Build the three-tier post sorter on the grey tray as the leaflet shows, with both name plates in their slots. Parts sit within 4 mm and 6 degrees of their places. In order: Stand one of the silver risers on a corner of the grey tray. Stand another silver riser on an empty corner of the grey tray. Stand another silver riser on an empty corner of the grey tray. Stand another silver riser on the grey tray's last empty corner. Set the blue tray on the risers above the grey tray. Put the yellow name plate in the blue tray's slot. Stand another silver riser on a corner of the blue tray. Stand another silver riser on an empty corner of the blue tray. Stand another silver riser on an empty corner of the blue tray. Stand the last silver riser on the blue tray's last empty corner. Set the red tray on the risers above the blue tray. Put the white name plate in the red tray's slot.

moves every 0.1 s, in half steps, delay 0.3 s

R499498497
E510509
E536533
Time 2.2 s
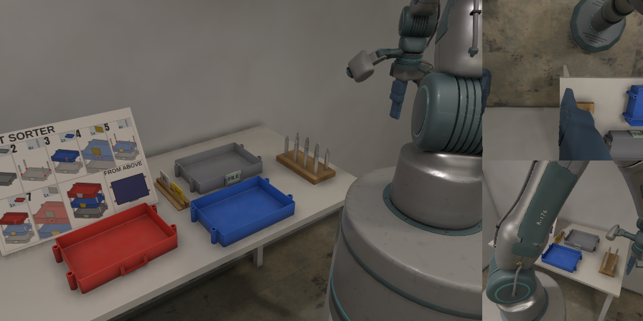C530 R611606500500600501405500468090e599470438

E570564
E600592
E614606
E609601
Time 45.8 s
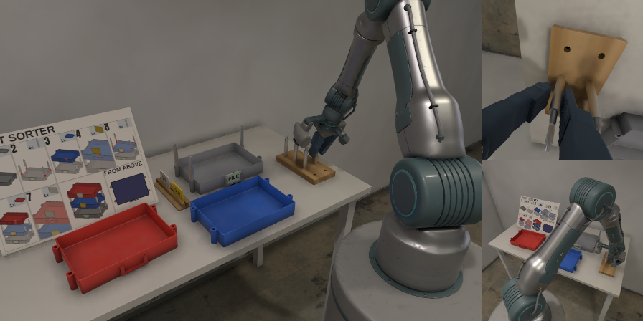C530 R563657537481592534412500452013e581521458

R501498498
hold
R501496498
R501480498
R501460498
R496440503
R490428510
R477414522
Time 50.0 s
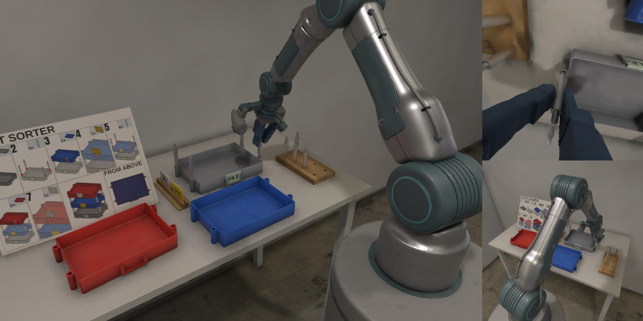C530 R514647538482592534412500452013e556523453

R501508498
R501508498
R501506498
hold
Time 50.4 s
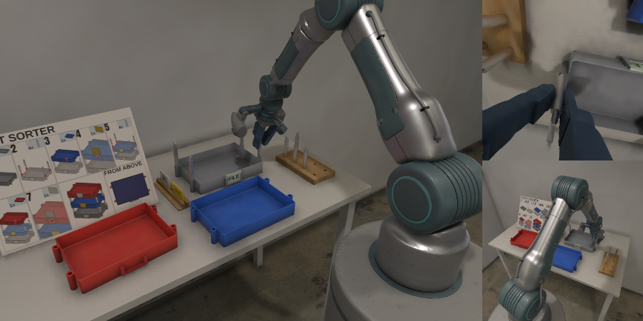C530 R514650538482592534412501452013e556525454

hold
R501502498500500500512
hold
hold
R501500498
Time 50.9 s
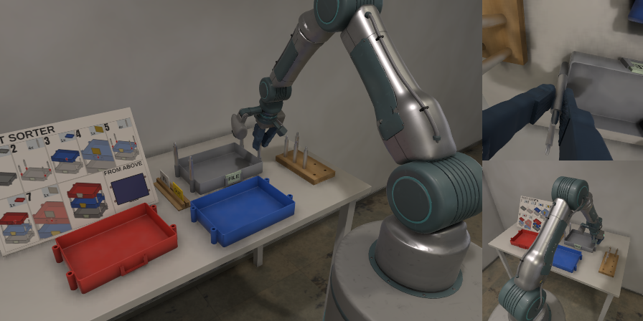C530 R514650538482592535412501452013e556525455

hold
hold
R502490496
R501476489
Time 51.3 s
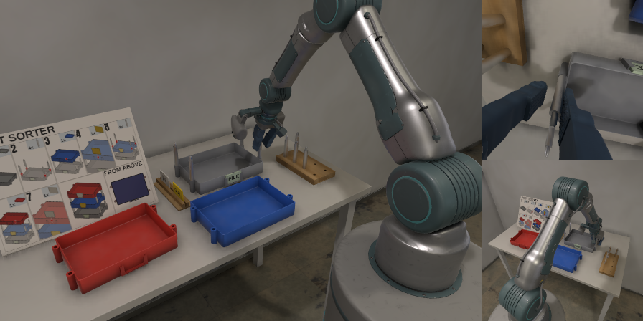C530 R514651538482592535412501452025e555525455

R503454479
R507432470
R509420464496508498492
R501416457490522497500
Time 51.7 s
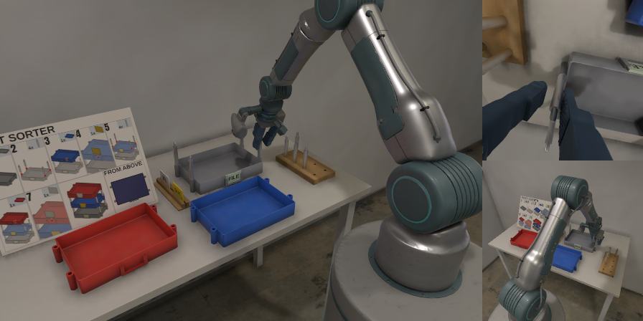C530 R514647536482592535412501452025e556522452

R487426452485538494500
R479448451481548493500
R474474450477552493500
R471500446476556496500
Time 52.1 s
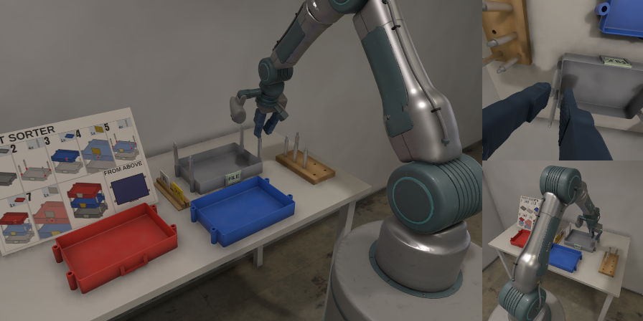C530 R513631528488594532406500465017e558513441

R468518442474558497500
R466534439474558500500
R466542439474558505500
R465550440477560507500
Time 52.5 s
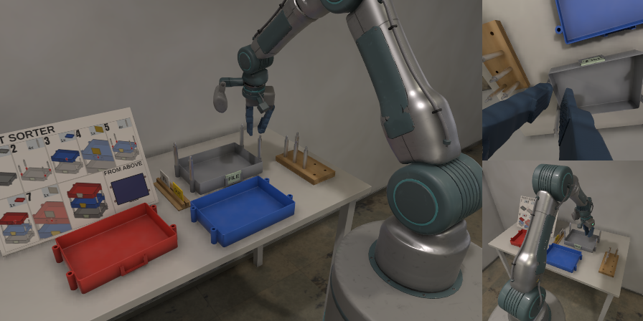C530 R507630517501598518400500503017e552515440

R465552441478560510500
R463556441477558513500
R463554444479556515500
R467550448482554516500
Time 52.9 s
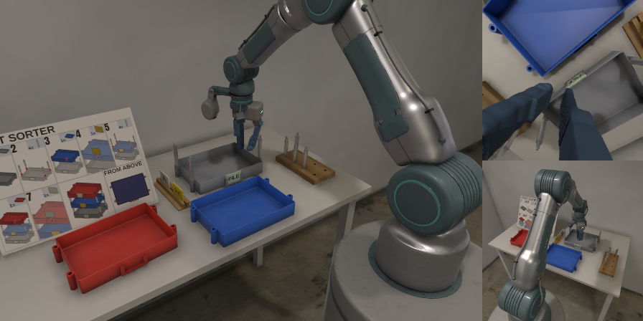C530 R500640505500600500410500544017e546520443

R471542454486548514500
R478530466490534513500
R486518480495522509500
R496506489
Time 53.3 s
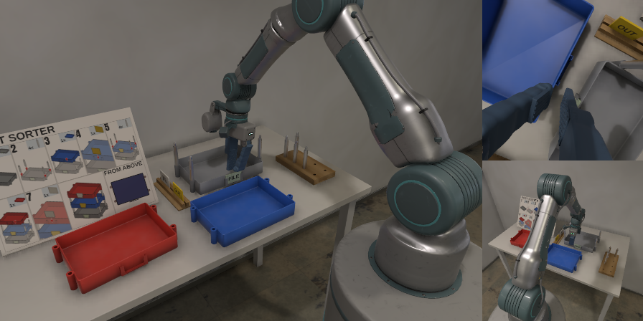C530 R492651495488599489434500575017e543524446

R499500494499504502500
hold
R503498500
hold
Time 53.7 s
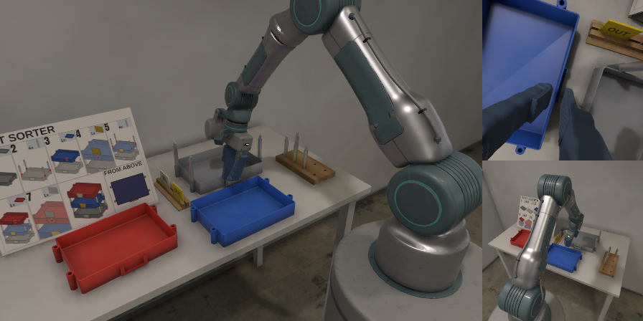C530 R490654492483598488442500581017e543524446

hold
R497520493
R491542489
R489556485
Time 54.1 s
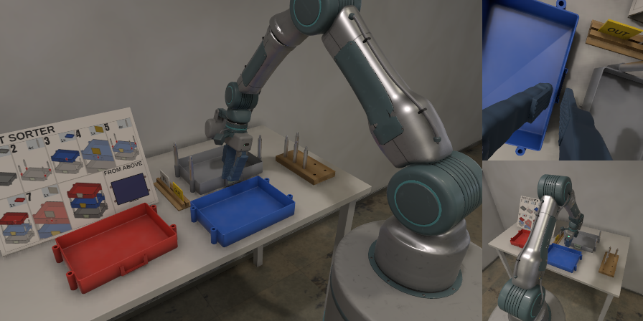C530 R490654492483598488442500581017e543524446

R490550486502498501500
R496540488
R501526488
R503512492
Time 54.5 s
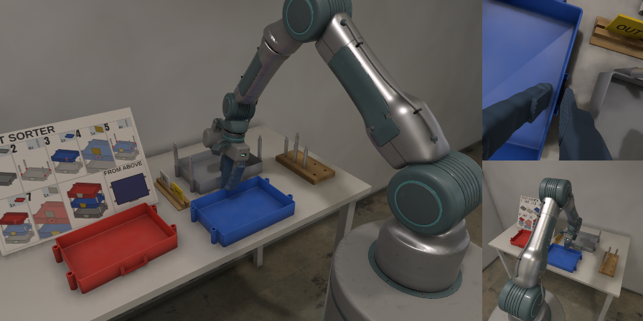C530 R488664489483598488441500581017e539530449

hold
hold
R503498500500500500483
hold
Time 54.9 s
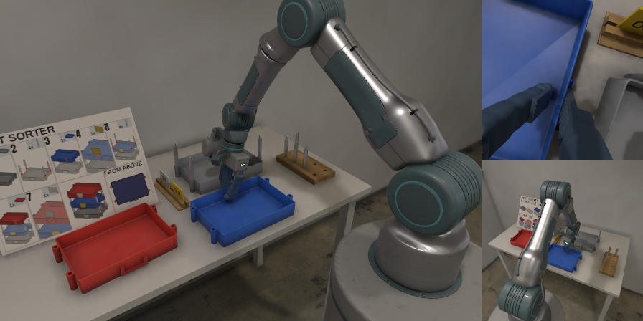C530 R488668488483598488441500581017e537532449

hold
hold
hold
hold
hold
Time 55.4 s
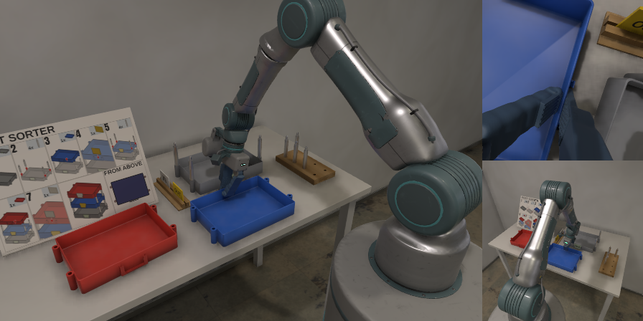C530 R488668488483598488441499581003e537531449

hold
R502498497
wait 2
R503476500
R504452501499496502500
R506424509500482500500
R510406517498466499500
R511396527498452499500
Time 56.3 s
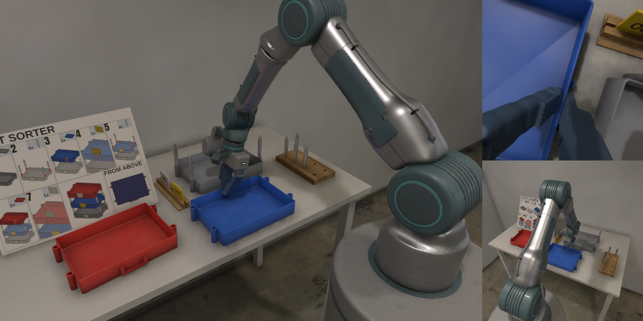C530 R488664488483598488440499580003e539529448

R514396532499442499500
R515406532499438499500
R514418530499438498500
R512430526498440501500
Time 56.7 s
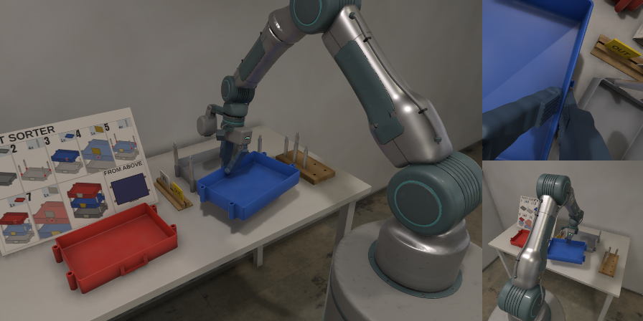C530 R490645493487598484418499557003e544523445

R512440523500440500500
R512452520500438500500
R511462516500438498500
R509472514500438498500
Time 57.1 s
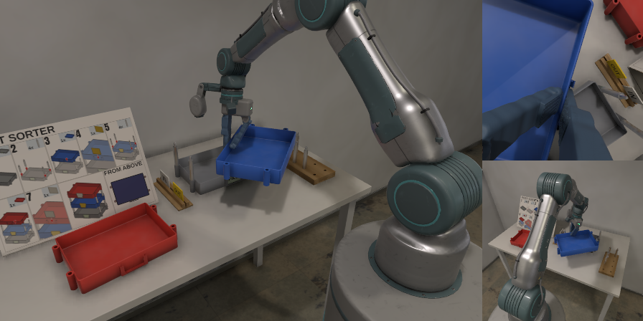C530 R492630499496598480401499516003e545522445

R507480511500440498500
R508488510500440498500
R508492509501440498500
R508496508500438500500
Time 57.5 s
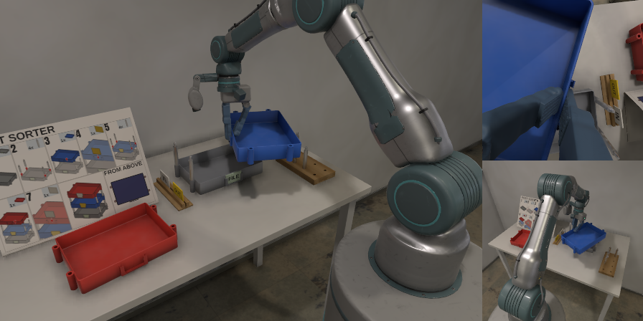C530 R493625502505598480404499471003e543524446

R507496508500438500500
R509496509501440498500
R506494508501440496500
R507496508502440496500
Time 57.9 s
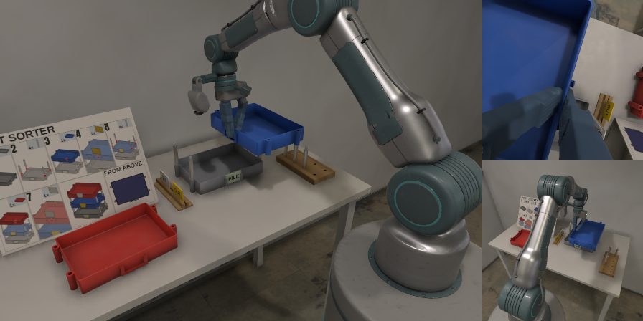C530 R494625504513598484426499432003e541525446

R506496508502438499500
R507496510500438500500
R506494510502438499500
R505494511502440499500
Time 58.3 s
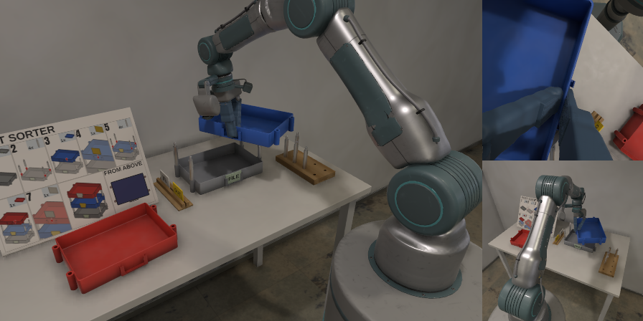C530 R495625506519598492463500407003e540525444

R504494510502440500500
R504496508502440500500
R505496508502440500500
R505498507502444500500
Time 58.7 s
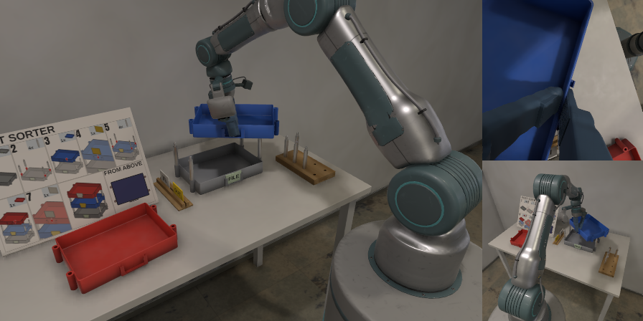C530 R496624508521598501507499400003e540523442

R503502509502450501500
R502510505502462501500
R503514504502474501500
R502520501503486502500
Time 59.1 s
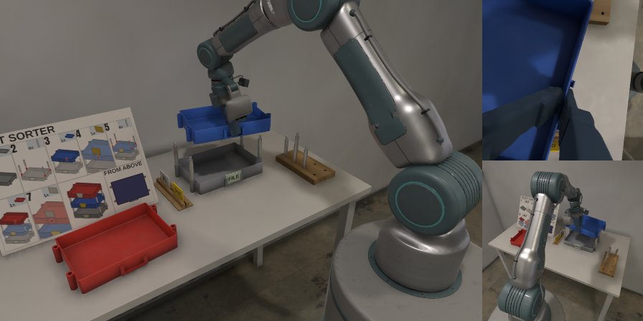C530 R496625510519598509546500411003e541521440

R503522499
R502516497
R501506498
hold
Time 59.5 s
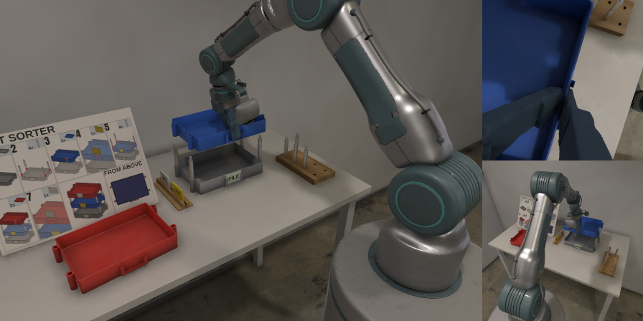C530 R496630511517598512557500418003e541522441

R503494499
hold
hold
R501496498501498503500
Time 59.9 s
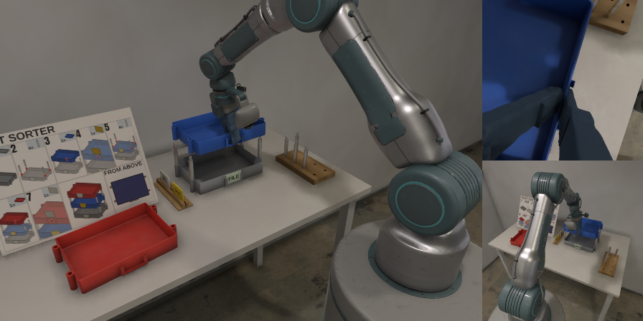C530 R496631511517598512557500418003e540522441

hold
R503494500502500501500
R503494500
hold
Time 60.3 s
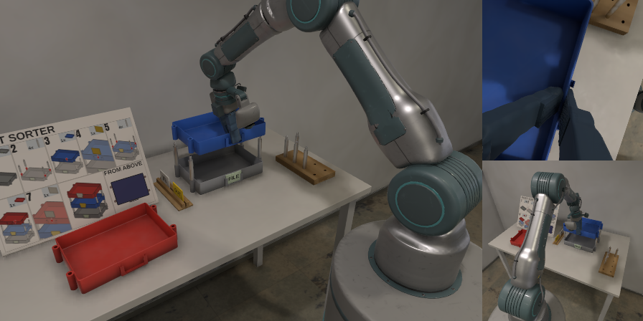C530 R496631511517598512558500418003e541522441

hold
R502498501
R500502503500500503500
R499504502
R499504502
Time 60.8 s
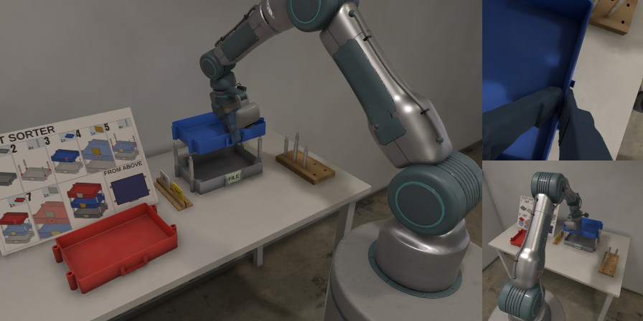C530 R496631511517598512557500418003e540522441

R499504502
R500504503
R502506501
R502506501
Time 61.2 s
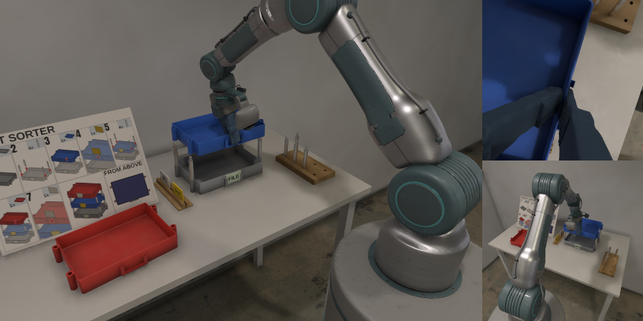C530 R495633512516598512557500418003e540523442

R501506498
R501506498
R501506498
R503506500
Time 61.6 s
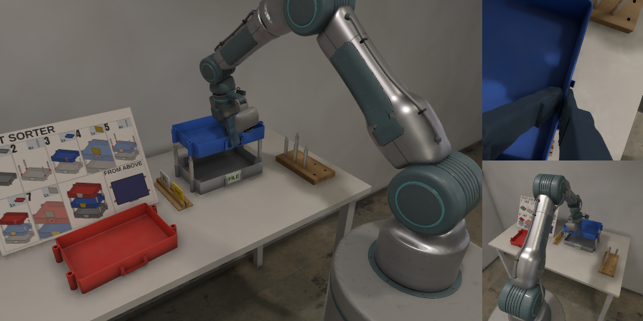C530 R495635512516598512557500418003e539524443

R503506500
R503506500
R503506500
R501506498
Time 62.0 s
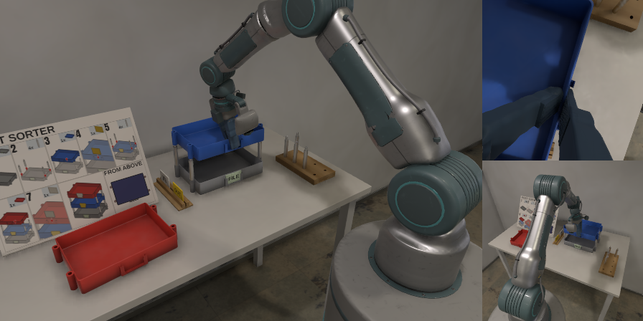C530 R495637512516598512557500418003e539525443

hold
R502498497
R503498500499502502500
hold
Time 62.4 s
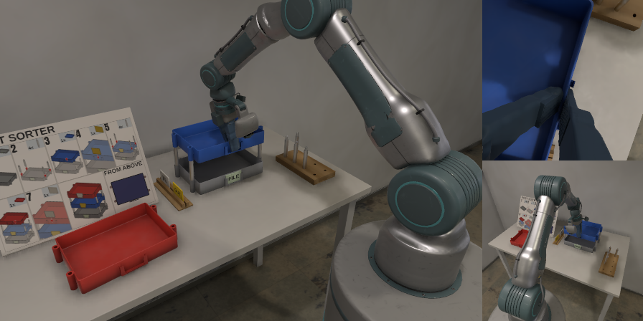C530 R495639512516598512557501418003e538526444

hold
R504500498500500500511
hold
hold
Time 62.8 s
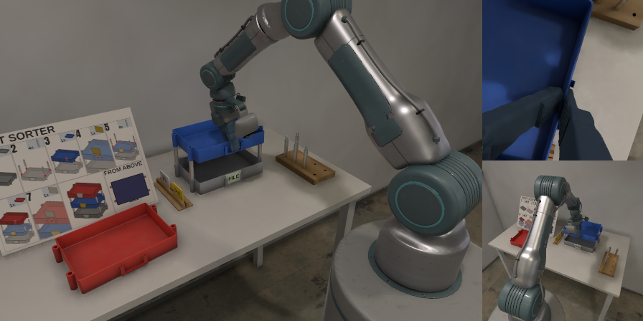C530 R495639512516598512557501418002e538526444

R503500499
R503496499
R502482494
R501462488
R495434482
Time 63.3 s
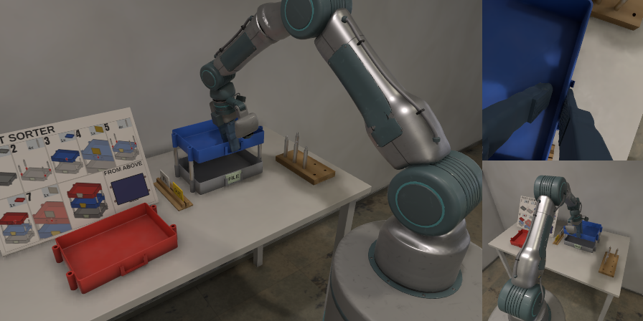C530 R495639512516598512557501418017e538526444

R490418483
R481422482499502502500
R471440478497506501500
R453462466497520505500
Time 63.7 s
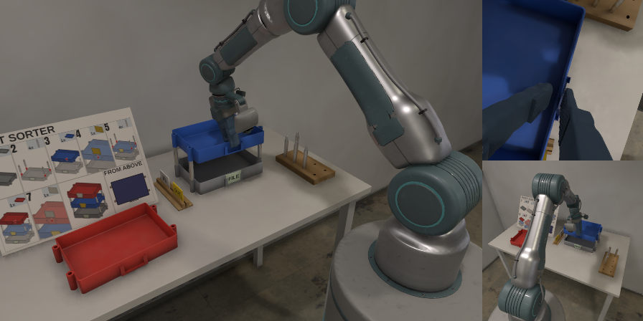C530 R494630510516598512557501418017e540521439

R434476451494536508500
R421486441495550513500
R415492437494558517500
R420504441495560518500
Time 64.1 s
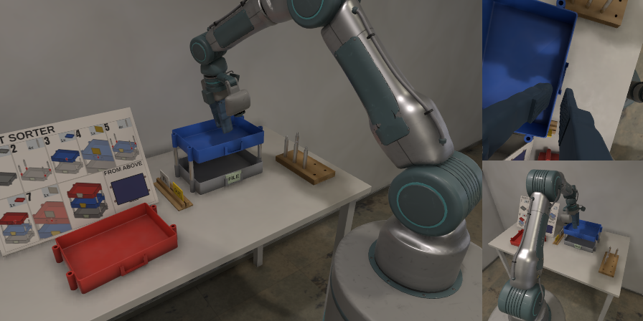C530 R486620504515599509549501413017e538520436

R427514447497560518500
R436528456499562518500
R448538462501562520500
R458550469503560520500
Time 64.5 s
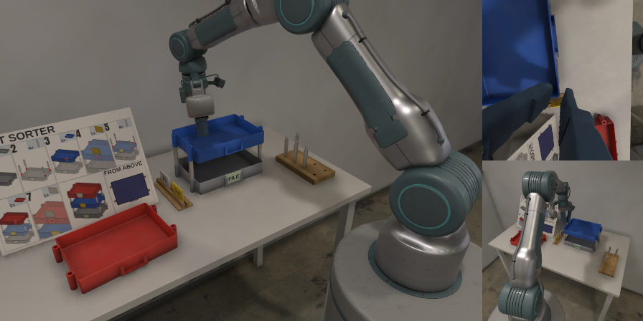C530 R469619492506600501510500401017e533522434

R465560474506560519500
R472570481508560519500
R479576487509560516500
R486574492510558515500
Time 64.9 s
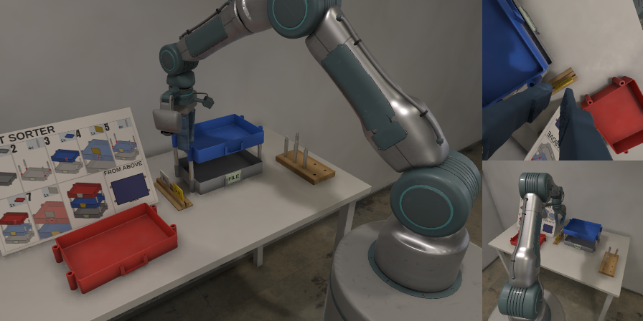C530 R458628485494600502467500406017e530523431

R491570494509552513500
R495554494509538511500
R500536497507526507500
R500516497505514504500
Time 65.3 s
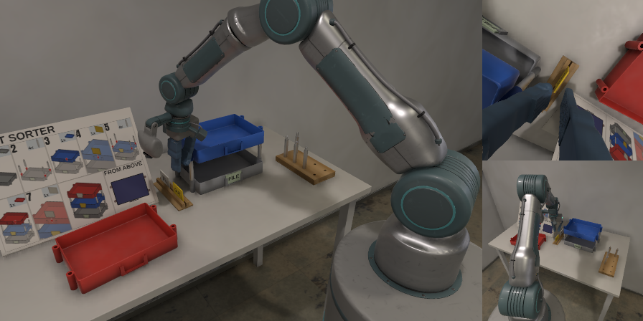C530 R453644483487598513431500427017e526526430

hold
hold
R503496500500500500500
hold
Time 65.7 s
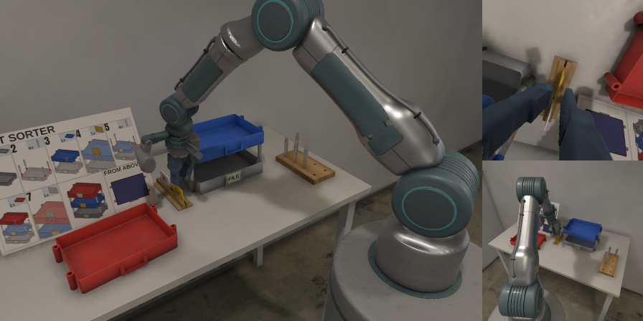C530 R453651482485597519420499440017e523528430

hold
R499516504
R496536509
R493546512
R494540511502500501500
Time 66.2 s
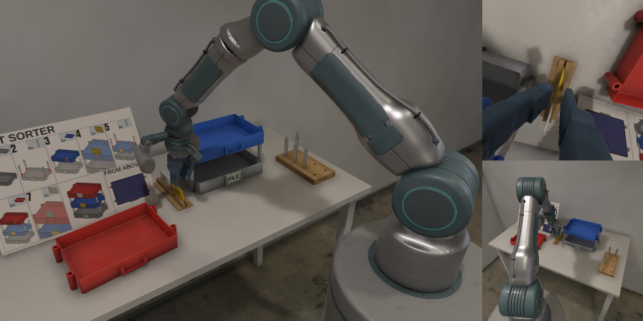C530 R452652483485597519420499440017e523529430

R498528509
R504520508
R504508505
R504502501
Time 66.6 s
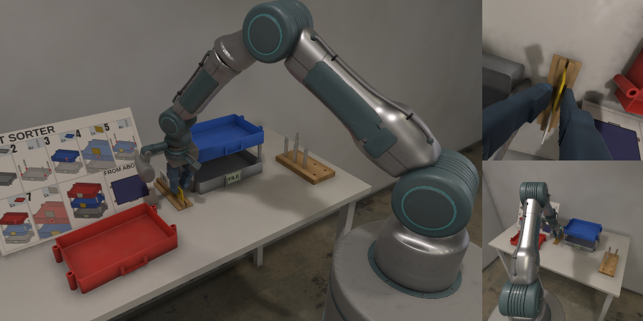C530 R451661485486597519420500440017e519535433

hold
R504496498500500500483
hold
hold
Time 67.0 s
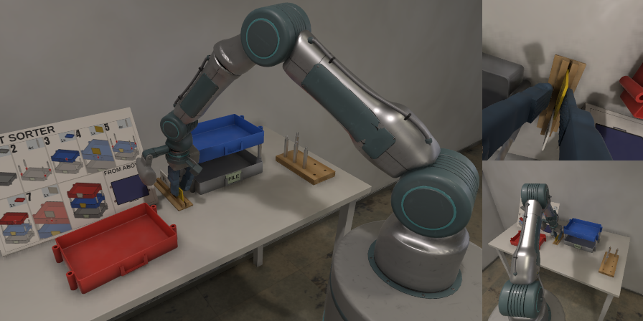C530 R451663486485597519420500440017e519536434

hold
hold
hold
hold
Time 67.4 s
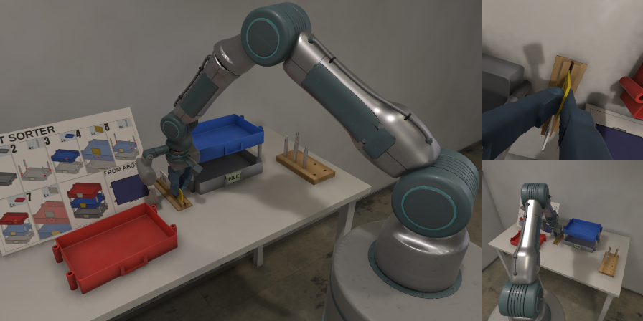C530 R451663486485597519420500440002e519536434

hold
hold
R503498500
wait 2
R503478500
R503454500500496500500
R504428501500484500500
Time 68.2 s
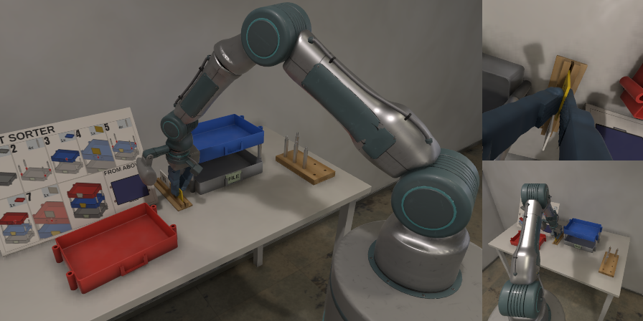C530 R451663486485597519420500440002e519536434

R506412502500470500500
R510398503500456500500
R513392504500446500500
R517394507500440500500
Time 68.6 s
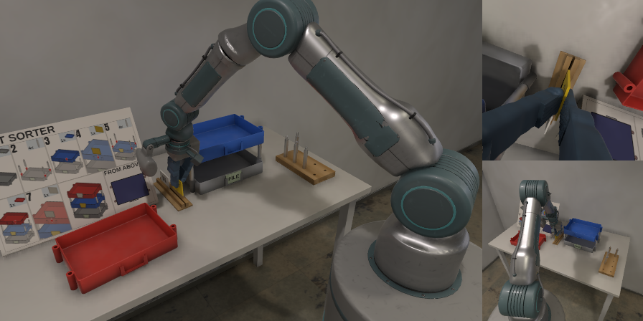C530 R452651486483597518427500432002e524529432

R523402511499438498500
R531414514499438498500
R541428519500440500500
R554442525498440501500
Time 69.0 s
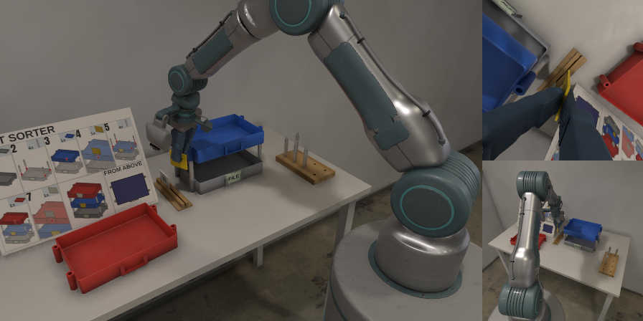C530 R455630488478597510460500408002e534519430

R564454532498438500500
R576470539500438500500
R587484544500440500500
R596492549500440500500
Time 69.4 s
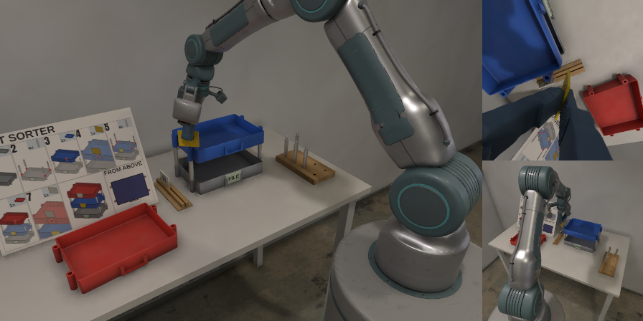C530 R465617493475597499502500400002e542515433

R597496550500442500500
R588498546501454498500
R573500537501466498500
R549510523501482498500
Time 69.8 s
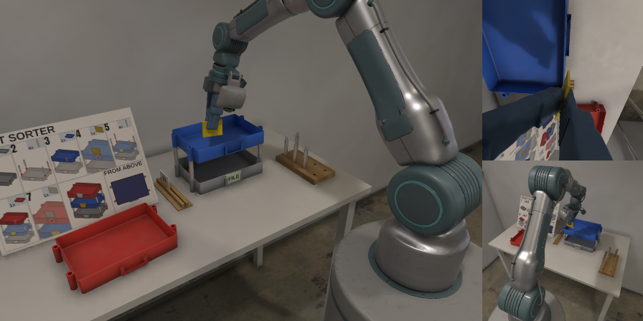C530 R483616503477597489544500410002e550516440

R527522513
R511530502
R504528501
R501516498
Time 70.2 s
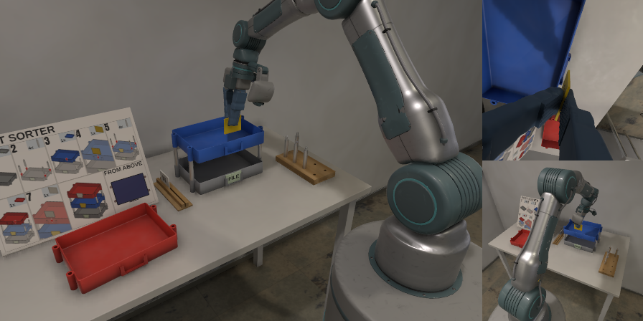C530 R494618509480597486557500418002e553517444

R502506497
hold
hold
hold
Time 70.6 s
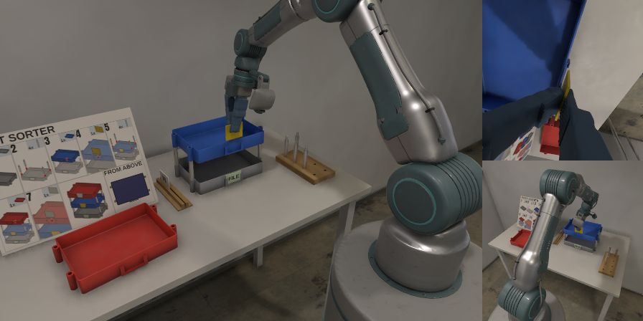C530 R494622509480597486557500418002e552518445

R500500500
R500504500
R499508502500498500500
R499508502
R499508502
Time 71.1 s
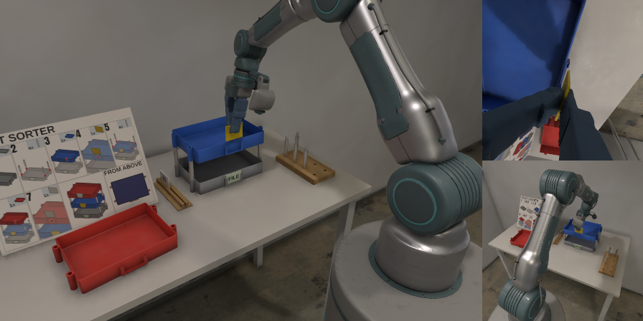C530 R494623509480597486557500418002e552519446

R499508502500500500500
R500508500
R501508498
R501508498
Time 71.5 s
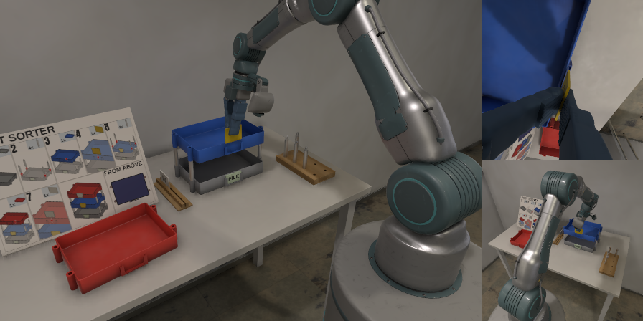C530 R493625510481597486558500418002e551520447

R503510500
R503510500
R504508498
R502508497
